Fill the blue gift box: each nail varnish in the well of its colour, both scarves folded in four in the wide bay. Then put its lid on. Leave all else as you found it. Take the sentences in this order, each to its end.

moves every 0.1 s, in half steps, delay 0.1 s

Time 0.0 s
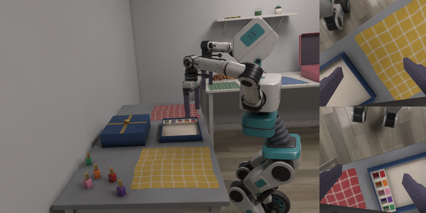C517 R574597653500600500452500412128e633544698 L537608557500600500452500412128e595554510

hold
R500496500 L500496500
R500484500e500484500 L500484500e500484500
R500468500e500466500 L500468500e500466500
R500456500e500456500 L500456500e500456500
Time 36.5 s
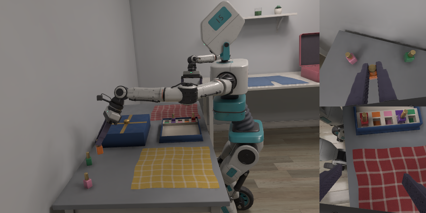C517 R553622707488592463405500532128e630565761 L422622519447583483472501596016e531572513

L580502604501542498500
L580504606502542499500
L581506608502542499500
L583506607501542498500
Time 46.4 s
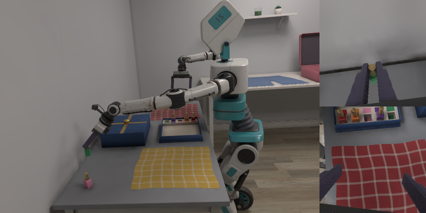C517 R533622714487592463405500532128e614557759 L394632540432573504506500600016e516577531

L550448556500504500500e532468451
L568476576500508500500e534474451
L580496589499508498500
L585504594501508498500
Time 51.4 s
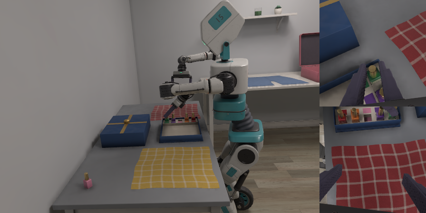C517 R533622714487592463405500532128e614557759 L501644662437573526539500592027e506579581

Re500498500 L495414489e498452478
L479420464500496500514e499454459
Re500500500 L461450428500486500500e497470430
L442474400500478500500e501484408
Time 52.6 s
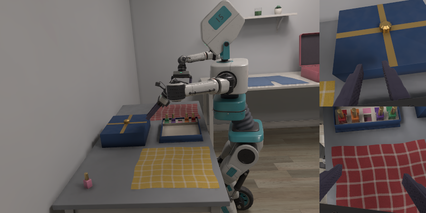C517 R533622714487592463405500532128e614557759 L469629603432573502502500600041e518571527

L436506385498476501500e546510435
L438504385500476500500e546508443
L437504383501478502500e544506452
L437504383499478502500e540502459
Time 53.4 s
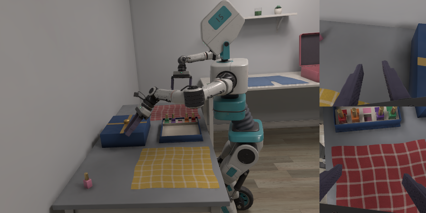C517 R533622714487592463405500532128e614557759 L441632549436573477467500594041e534574509

L440504384501476502500
L440504384499476502500
Re500500500 L440504386498478501500e488496510
L438504387500478500500e482494516
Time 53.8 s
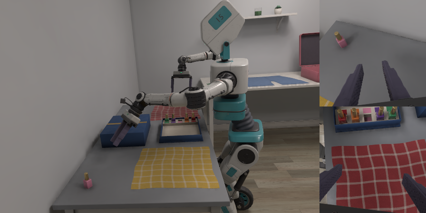C517 R533622714487592463405500532128e614557759 L430633526440573468453500588041e534575510

L438502387501478502500e475500522
L441504390499480502500e467502530
L445504397498480501500
L452502412498482501500
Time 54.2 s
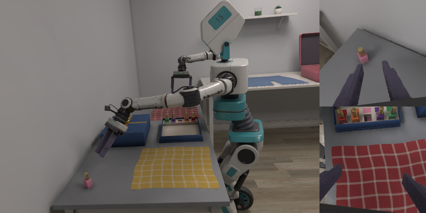C517 R533622714487592463405500532128e614557759 L417633501446573459439500580041e527575516

L462502432499486502500
L475500457499492502500
L489500482
L496500499
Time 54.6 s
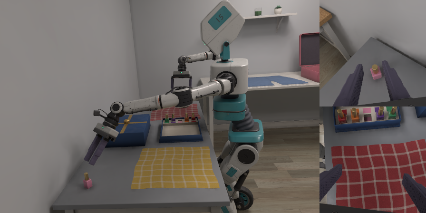C517 R533622714487592463405500532128e614557759 L412634491449573455434500575041e521576523

L499500502500500500500
hold
L499500502
hold
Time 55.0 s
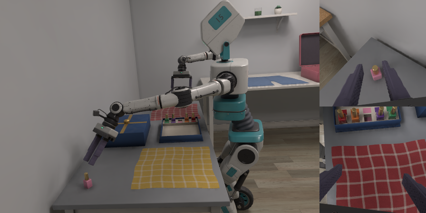C517 R533622714487592463405500532128e614557759 L412634491449573455434500575041e521576523

L493508496495500506500
L479520485488498516500
L472532483485500519500
L476538488486502517500
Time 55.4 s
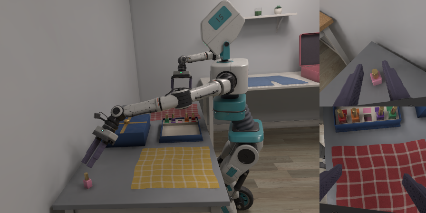C517 R533622714487592463405500532128e614557759 L408638489443565450434500575041e520580524

L485538492491500511500
L494540495
L500540500
L500536500
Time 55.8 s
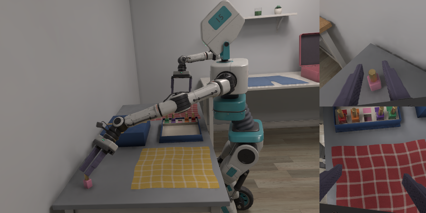C517 R533622714487592463405500532128e614557759 L406646487440560447434500575041e519585527

L501526502500500500469
L500512500
hold
L500500500
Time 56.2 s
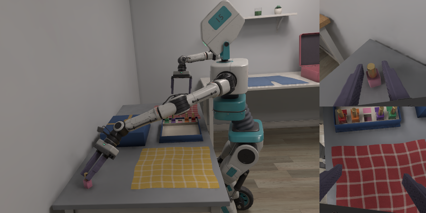C517 R533622714487592463405500532128e614557759 L406650488440560447434500575017e518587528

hold
hold
L500484500
L500458500500500500493
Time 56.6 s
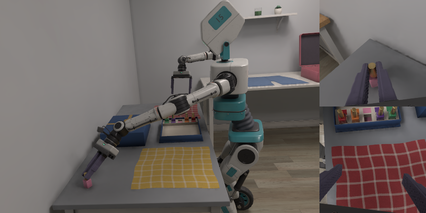C517 R533622714487592463405500532128e614557759 L406649488440560447434500575016e518586528

L500432500
L500412500
L506406507500502500500
L514410521500506500500
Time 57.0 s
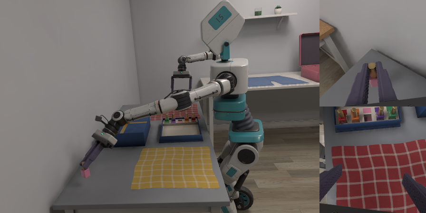C517 R533622714487592463405500532128e614557759 L407632488440560447434500575016e521578522

L527432542500516500500e544466450
L541462569500530500500e564480434
L553486589500540500500e572494433
L558500602500546500500e574502439
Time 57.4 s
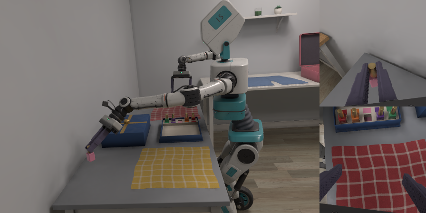C517 R534622714488592463405500532128e614557759 L415621502430559460450500587016e534574510

L565506610501548498500
L568506614501548498500
L569506615499548498500
L569506615500548500500
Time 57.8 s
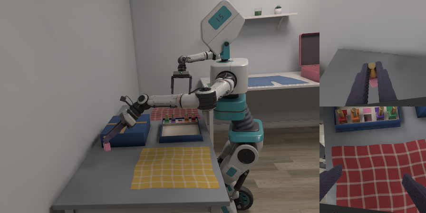C517 R533622714487592463405500532128e614557759 L429622526421560486483501599016e548575500

L571506615502548499500
L573508614501548498500
L575508616501548498500
L575506616502548499500
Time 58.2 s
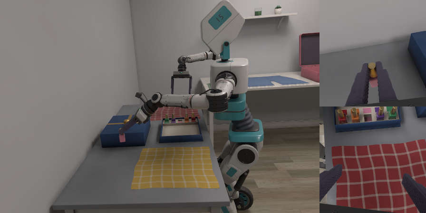C517 R533622714487592463405500532128e614557759 L445622551421560514518501598016e558576497

L575506616502550499500e522506496
L577506615499550498500e512506499
L577504615500548500500e502502501
L578504613502548499500e494500502
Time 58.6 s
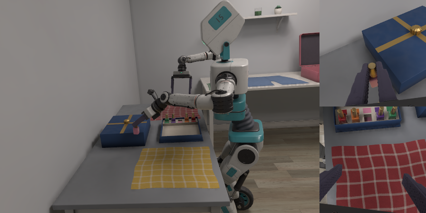C517 R533622714487592463405500532128e614557759 L461623575431560540551501586016e561577496

L578504613501548498500
L580506612499548498500
L580504612500548500500
L582504610502548499500
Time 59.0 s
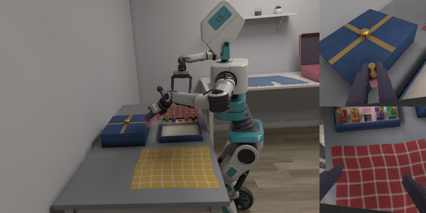C517 R533622714487592463405500532128e614557759 L478624600450560562578501563016e556577497

L581504608502548499500
L580504606500546500500e436494529
Re500498500 L580502606500546500500e428488539
L582502605500546500500
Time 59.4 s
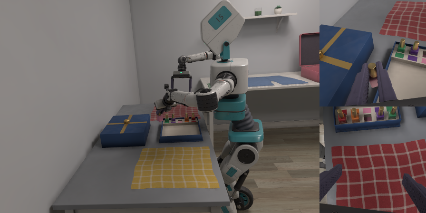C517 R533622714487592463405500532128e614557759 L495625623474560576595500532016e542575504

L582502603500548500500
L584502603499548498500
L583504601500546500500e421496579
L583508599502548499500e423502595
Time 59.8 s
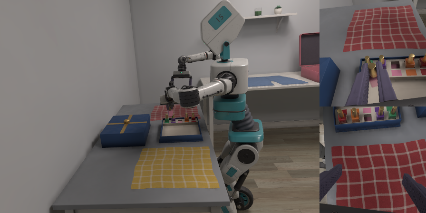C517 R533622714487592463405500532128e614557759 L513626646503561579600500496016e524574519

L576518590502546499500
L557542567500532500500
L535562542500516500500
L516564518502506499500
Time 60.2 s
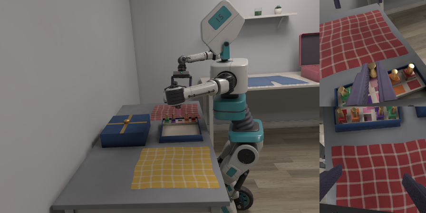C517 R533622714487592463405500532128e614557759 L526636662523560576596500471016e513579536

L504552505
L498528499
L499508498
hold
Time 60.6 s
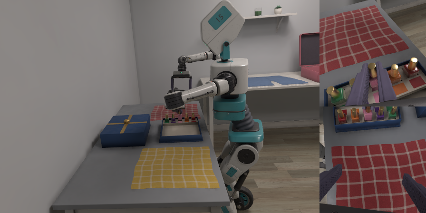C517 R533622714487592463405500532128e614557759 L526641662523560577596500471016e513583537

hold
L501502498
L501506496
L501516496
L499524498
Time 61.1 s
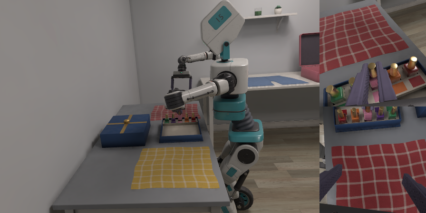C517 R533622714487592463405500532128e614557759 L527642661523560577596500471016e513584537

L500528500
L502528499
L502516499
L500504500
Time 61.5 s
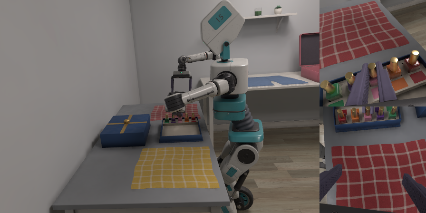C517 R533622714487592463405500532128e614557759 L527648661523560577596500471016e513587537

hold
hold
L500500500500500500511
hold
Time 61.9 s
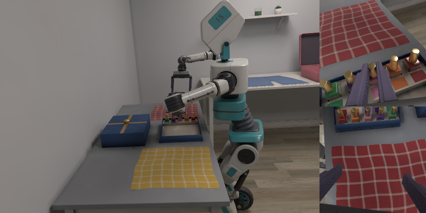C517 R533622714487592463405500532128e614557759 L527648661523560577596500471016e513587537

hold
hold
R498502515504498499460 L500488500
R495506539512496497460 L500464500
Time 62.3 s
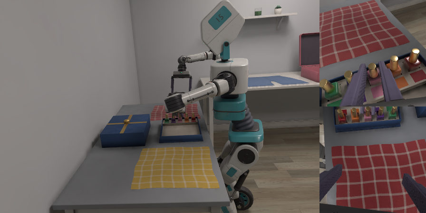C517 R533622715488592464405500532128e614557759 L527647661523560577596500471027e513586537

R491512569520492496460 L500438500e498462494
R486518598526490495460 L500420500
R486520617531488493460 L500412506
R484520623533486493460 L496412516
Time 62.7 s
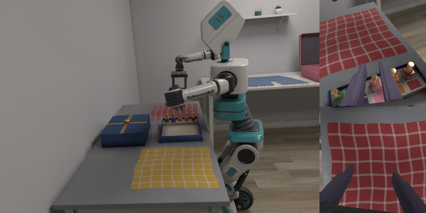C517 R531625734494598480403499524060e609555758 L526631662523560577596500471027e513578536

R482518624536486494472 L492430536486496502506
R482518624536488494500 L482462559462488507500
R484518623533488493500 L475488580445482512500
R484516617531488493500e467510495 L470506590441480513500e498398694
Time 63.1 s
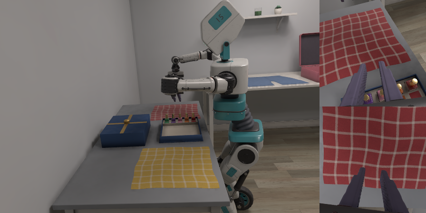C517 R527629761500600504401499514032e602555757 L523621673515578561598498479033e508560558

R485514600530488496500 L471518587445480512500
R488510574522492498500 L476528576449482511500
R492506546514496498500 L483534557461488509500
R495502520 L491540534481494506500
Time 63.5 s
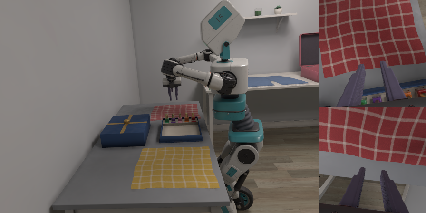C517 R524631777502598520400500508032e597557756 L518626690503596529600499491033e514551596

L496536514
L499520502
hold
hold
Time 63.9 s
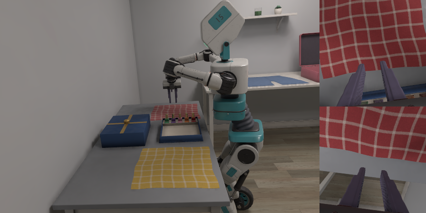C517 R524631778502598521400500508032e597557756 L517631691502596527600500492033e514553599

hold
R500526500 L500526500
R501556502 L500556500
R502578501 L501578502
R502584499500498500500 L501584502
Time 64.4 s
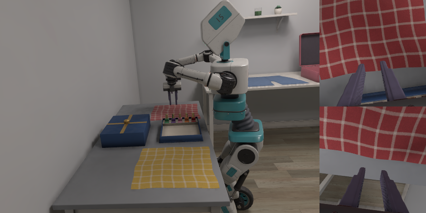C517 R524639778502598521400500508032e596561756 L517639691502596527600500492033e513558600

R502582499 L500582500
R501574502e495540504 L502574499
R501556502e492532502 L502558499
R502542501 L500542500
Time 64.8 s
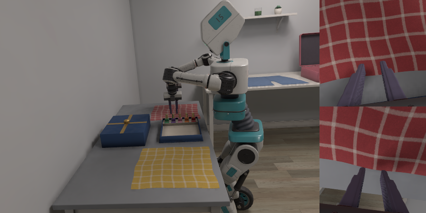C517 R524656778502598521400500507032e594568757 L517656692502596527600500492033e513567603

R499534498 L498534501
R500530500500500500468 L500530500501500502468
R500518500 L500518500
hold
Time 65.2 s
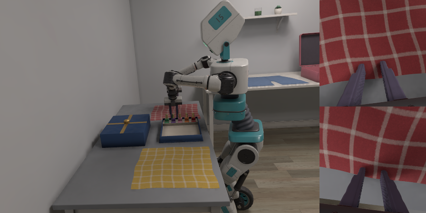C517 R524662778502598521400500507032e593570756 L517662692501596528600501492032e513570603

R501506502 L500506500
R501506502
hold
hold
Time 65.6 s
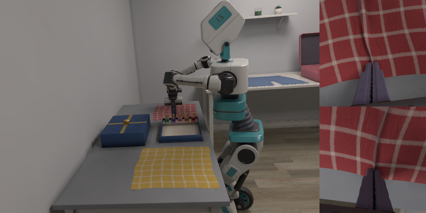C517 R524662778502598521400500507002e593570756 L517662692502596528600501492002e513570603

hold
hold
R491480496 L492480494
R481454493 L483454490
R472430489 L474430489
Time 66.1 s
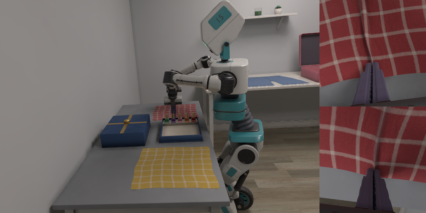C517 R522658777502598520400500507002e592568756 L515657691501596528600501492002e512567601

R471420486 L471422486e496460478
R468418484 L471418486e497458476
R469418486 L471418487499498498500e500460477
R469418486 L469418486
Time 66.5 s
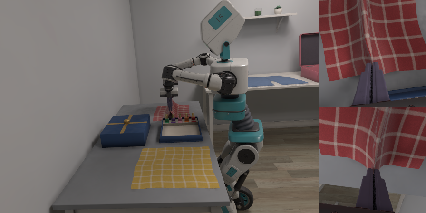C517 R516640774502598520400500507002e588562753 L509640688502596528600500493002e512558596

R467418487 L469418486
R467420487502498499500 L471420486
R469420486 L469420488
R469420486 L469418488
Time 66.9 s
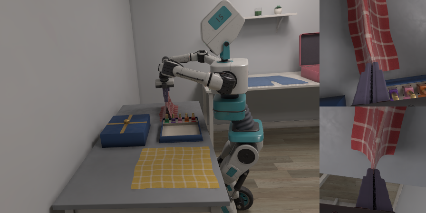C517 R509622771502598521400500507002e582556748 L503622685502596528600500493002e512552592

R471424486498500501500 L473422487
R487444485488500501500 L490444486
R507472490478500502500 L509474489
R531510493466500504500 L531508493
